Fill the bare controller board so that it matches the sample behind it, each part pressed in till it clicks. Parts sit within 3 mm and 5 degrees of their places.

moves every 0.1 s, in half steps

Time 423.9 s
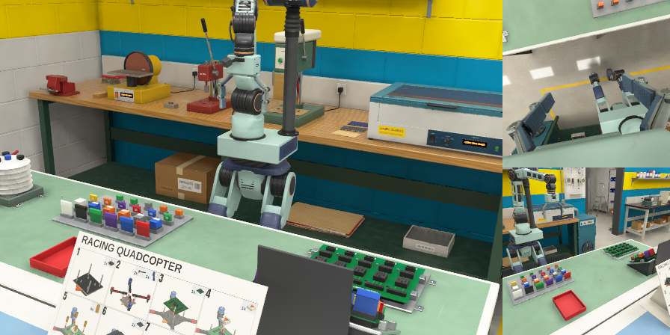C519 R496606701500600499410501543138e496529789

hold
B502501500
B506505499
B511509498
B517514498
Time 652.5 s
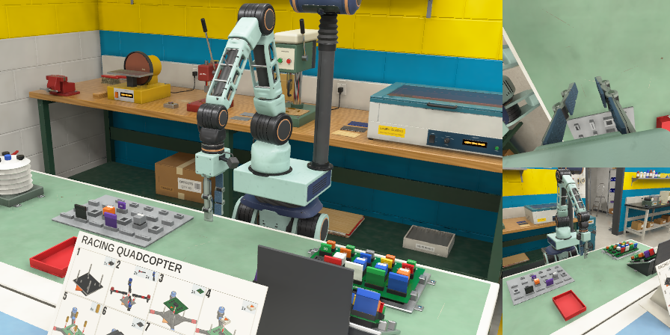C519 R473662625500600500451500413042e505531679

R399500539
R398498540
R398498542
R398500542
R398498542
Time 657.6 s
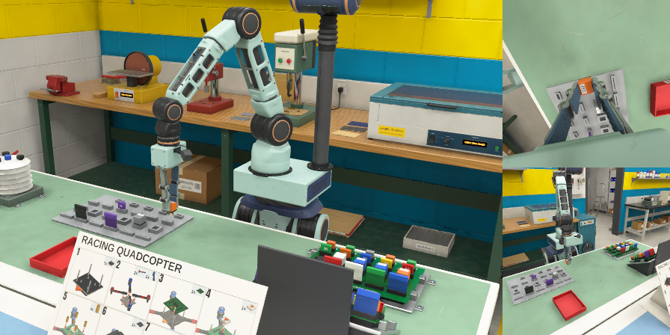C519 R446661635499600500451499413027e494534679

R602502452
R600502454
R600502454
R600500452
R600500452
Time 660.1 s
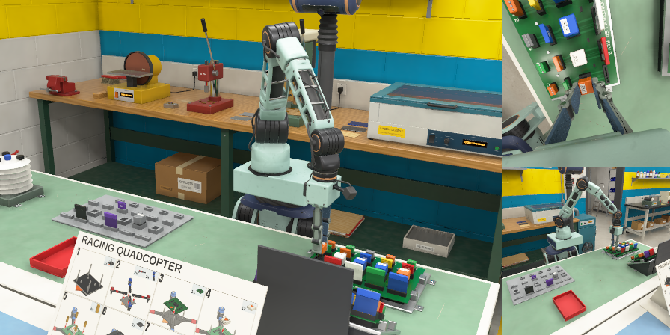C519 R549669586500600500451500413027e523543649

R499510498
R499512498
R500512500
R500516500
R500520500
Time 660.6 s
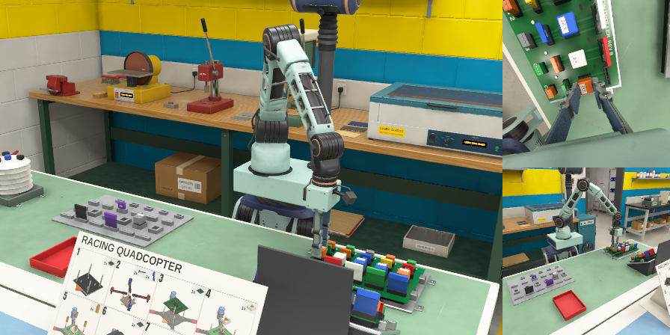C519 R550672586500600500451500413027e523544647

R499524498
R499528498
R499526498
R499520498
R499510498
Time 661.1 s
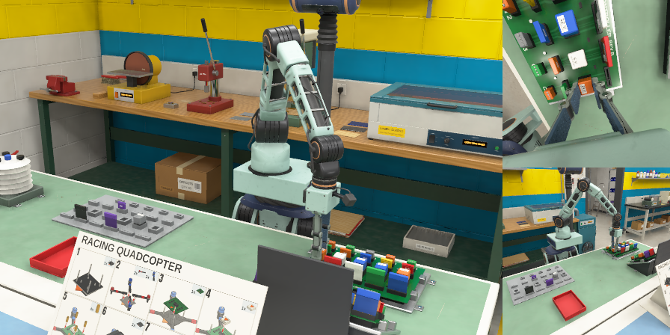C519 R550673586500600500451500413027e523545646

R499502498
R499500498
hold
hold
R499500498500500500515
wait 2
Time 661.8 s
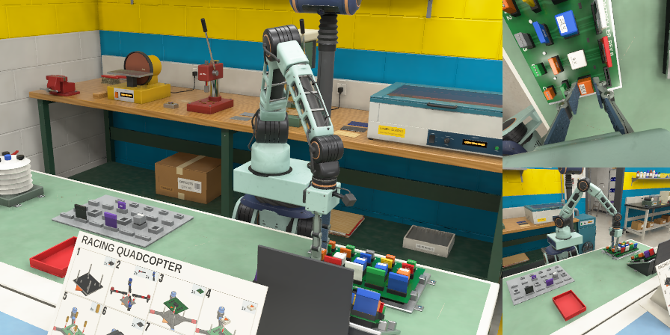C519 R549673586500600500451500413037e523544646

hold
R500488500
R500468500
R487452505
R463442516
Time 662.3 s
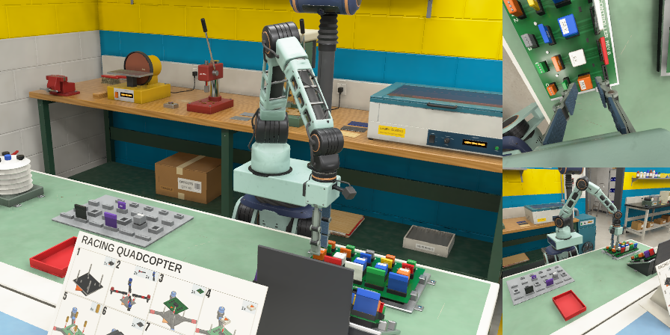C519 R548667586500600500451500413042e522542650

R434450524
R411470531
R400490535
R396498536
R399500538503500501480
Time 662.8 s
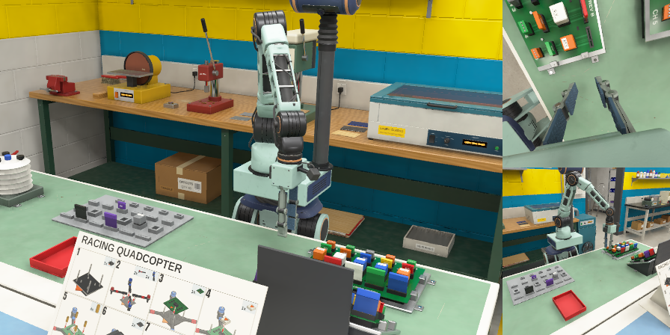C519 R525660595500600499451500413042e514535663

R399500538
R398500536
R396500536500500500500
R399502538
R398502536
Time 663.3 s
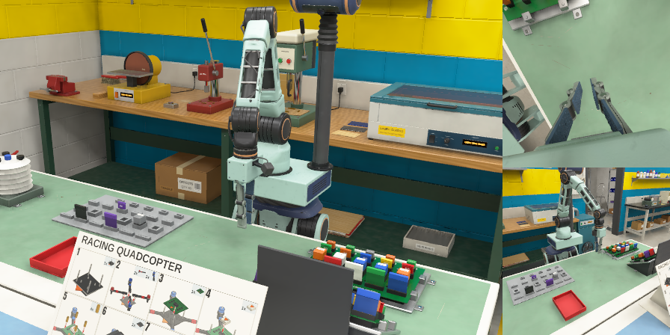C519 R499660604501600500451500413022e508533671

R398500536
R397500538
R397500538
R398500536
R398500536
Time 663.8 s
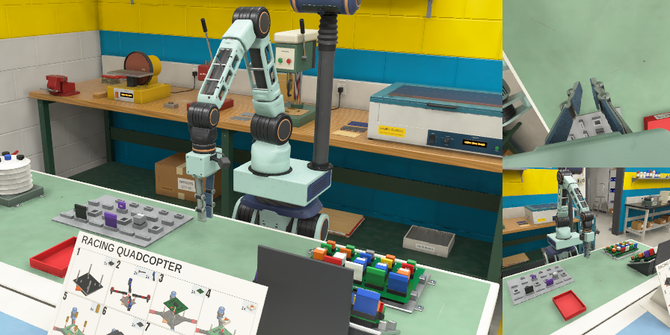C519 R468660615501600500451500413022e501533674

R396500536
R398502536
R396502536
R397500538
R397500538
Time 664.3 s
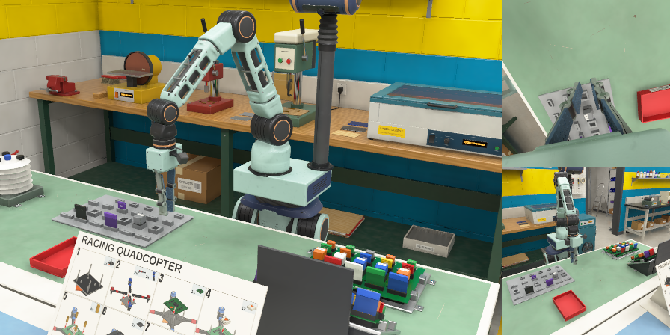C519 R439660626500600500451500413022e489536674

R398500536
R396500536500500500500
R396502536
R396504536
R406508535
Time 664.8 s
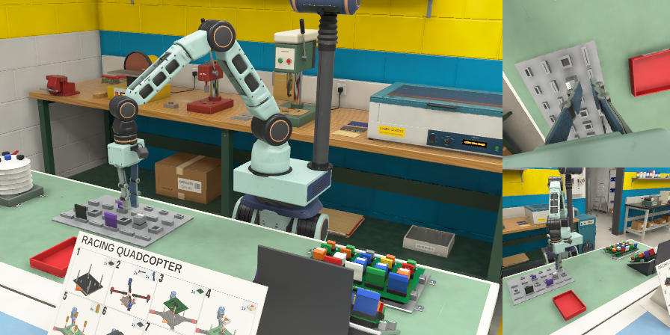C519 R411660636501600500451501413022e474544674

R416514531
R436520522
R466526511
R487520505
R496508501
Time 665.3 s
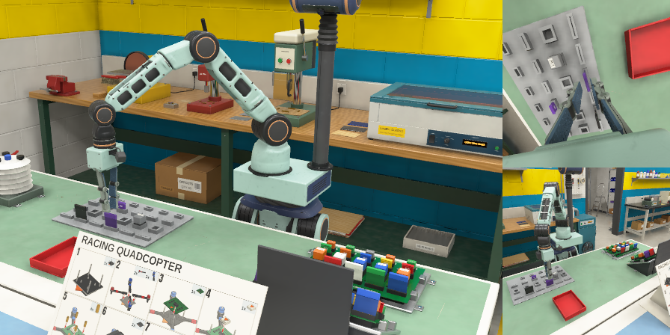C519 R396666641501600500451501413022e464551674

R500502500
hold
hold
R500514500e499504492
R500528500
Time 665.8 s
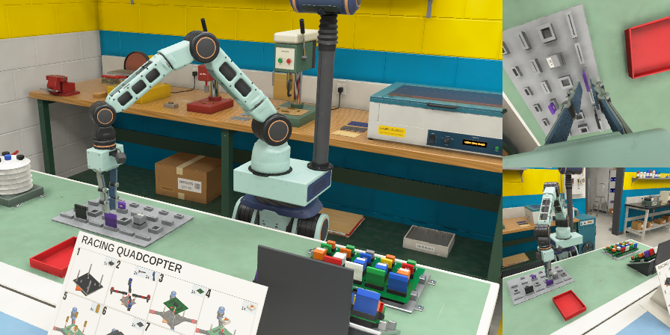C519 R396667641500600500451500413022e464551673

R501528497
R500520500
R500510500
hold
hold
R502500499500500500478
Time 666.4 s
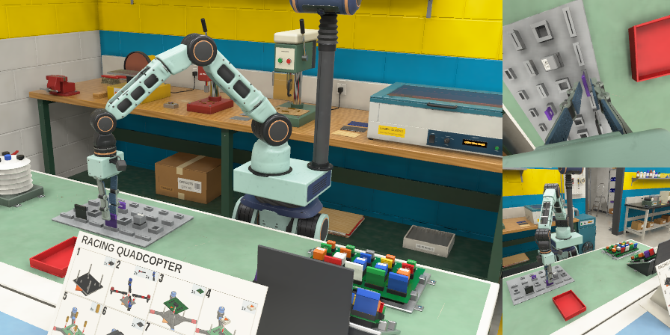C519 R396672641500600500451500413022e462553672

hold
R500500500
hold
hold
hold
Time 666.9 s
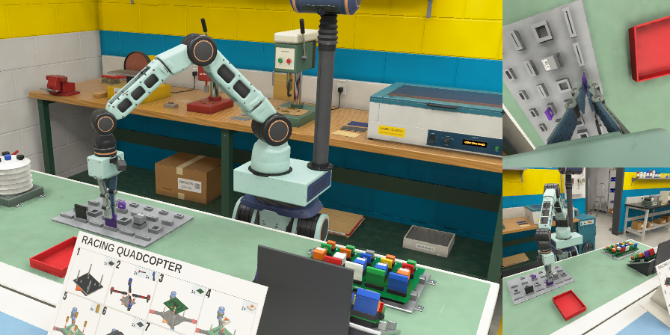C519 R396672641500600500451500413006e462553672

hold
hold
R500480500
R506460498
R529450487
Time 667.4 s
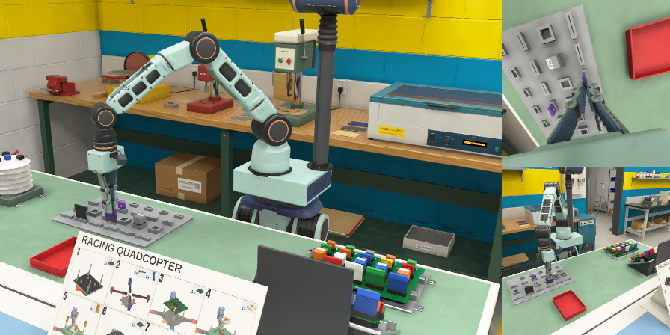C519 R397666641500600500451500413006e464551673

R559456474
R580468464
R594484459
R597496456
R597498456
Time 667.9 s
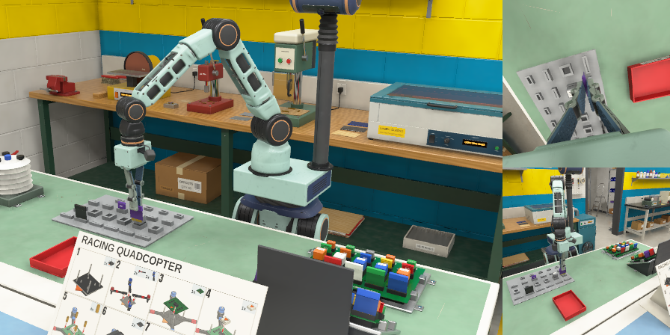C519 R421660630500600500451500413006e479542673

R597498458
R599498457
R597500456
R597500456
R597498458
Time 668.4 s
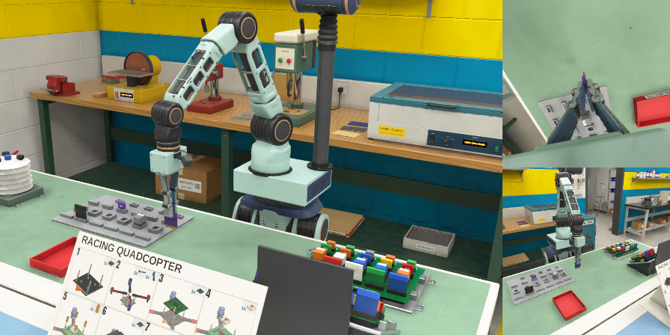C519 R448660618500600500451500413006e492537672

R597498458
R598498455
R597498456
R597498458500500500500
R599500457
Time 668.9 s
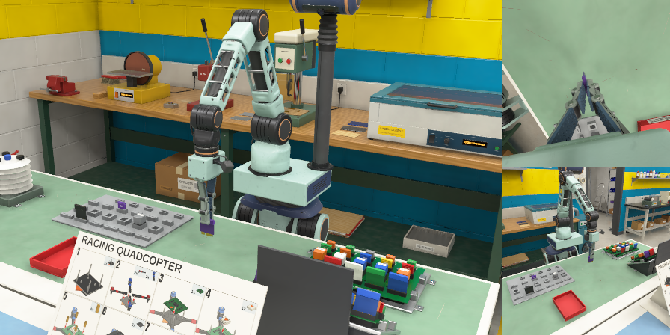C519 R476659606499600500451500413006e501535669

R597500458
R598498455
R598498455
R597500456
R597498456
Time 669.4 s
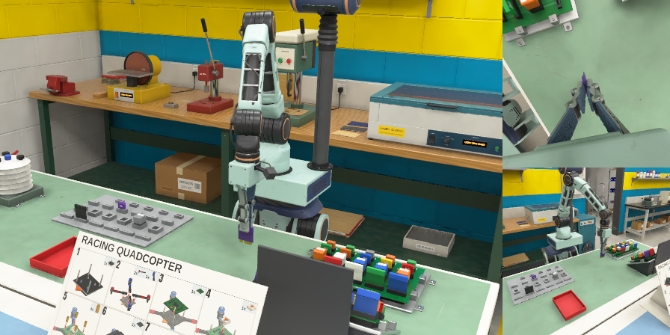C519 R503659593500600500451500413006e507536663

R597498458
R599498457
R598500455
R597502456e535516463
R595504458e537520463
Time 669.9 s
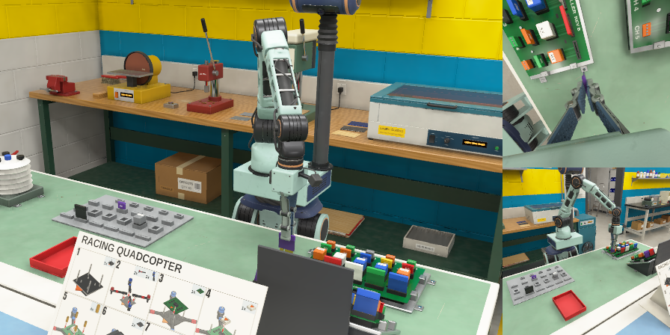C519 R530659581500600501451500413006e515540654

R586508462e531522463
R571516467e525522463
R545522479e516518473
R522524490
R506516498
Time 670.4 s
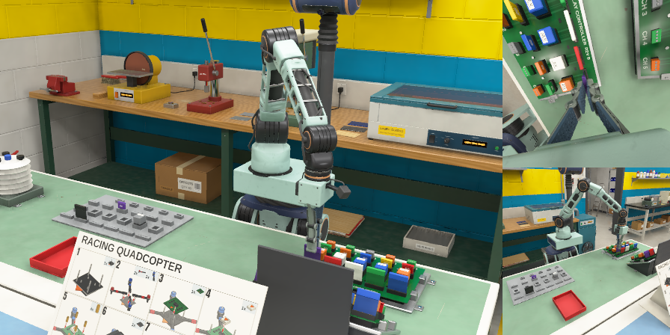C519 R544664575500600500451500413006e521545645

hold
hold
hold
R499504498
R499508498
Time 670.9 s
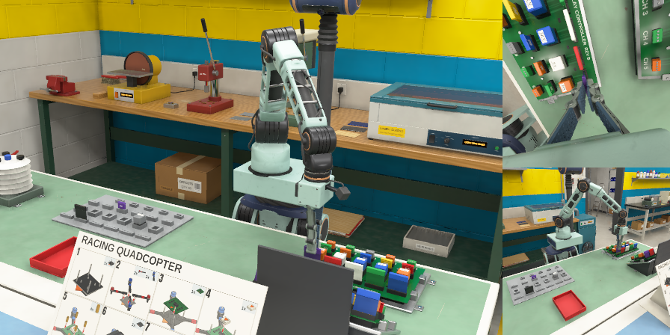C519 R543665575500600500451500413006e521546644

R499512498
R500514500
R501516502
R500520500
R500526500
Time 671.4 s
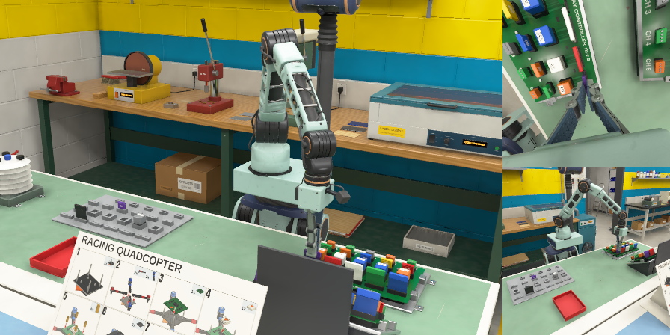C519 R543667575500600500451500413006e522547643

R500530500500500500500
R500526500
hold
R500510500
R500500500
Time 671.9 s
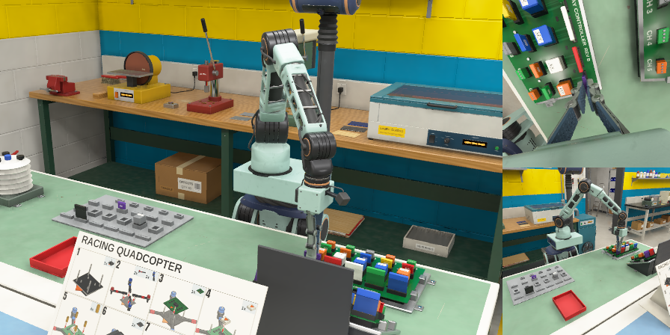C519 R543668575500600500451500413006e522547643

R500498500
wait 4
R500496500
hold
hold
R500500500
hold
hold
hold
R500500500500500500516
hold
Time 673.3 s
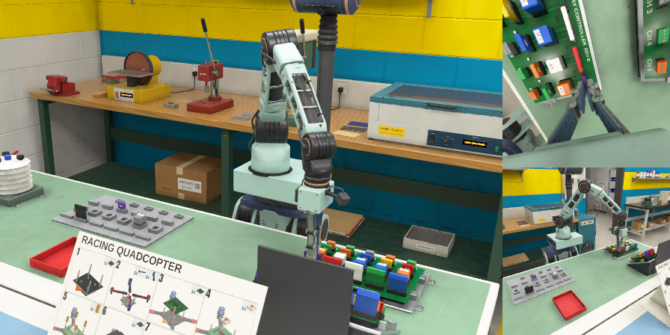C519 R543668575500600500451500413008e521547643

hold
hold
R500492500
R500472500
R498446501
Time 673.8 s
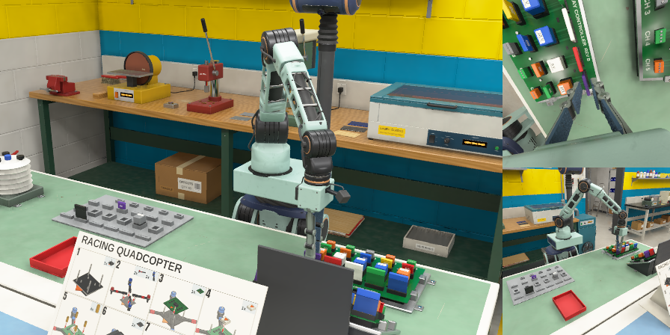C519 R544665575500600499451500413022e521546644

R498422505
R496408518501500502540
R492410541501500502540
R489426562502500499540
R486446571502500499540
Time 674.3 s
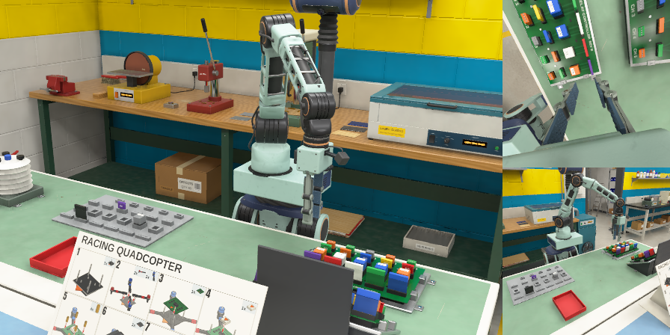C519 R542643583500600499451499413046e520536660

R486466567502500499537
R491482550
R494492530503500501500
R498498511
R499502503
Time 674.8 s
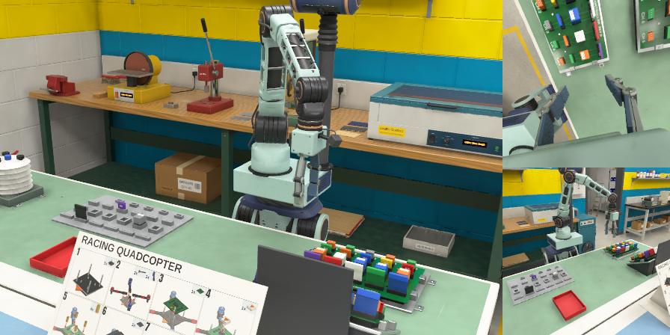C519 R540638594500600500451500413083e520532672

hold
hold
R500500500
hold
hold
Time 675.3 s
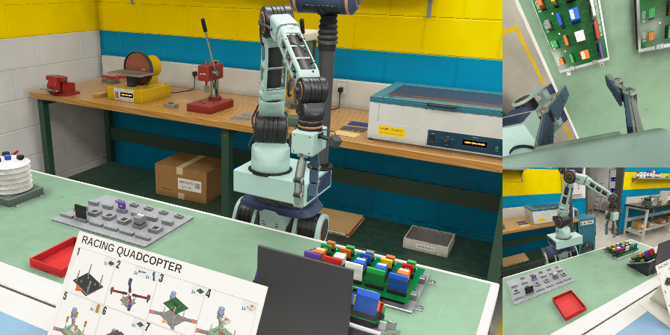C519 R540638594500600500451500413083e520532672

hold
hold
hold
hold
hold
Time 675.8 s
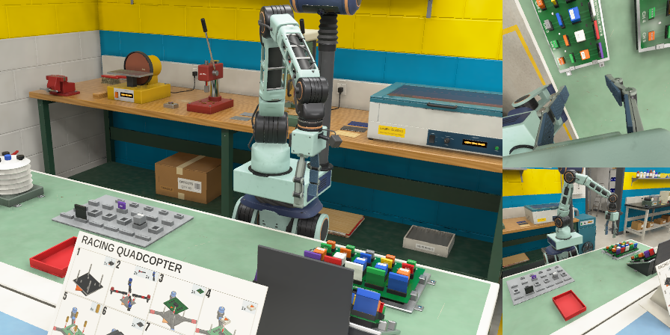C519 R540638594500600500451500413083e520532672

done
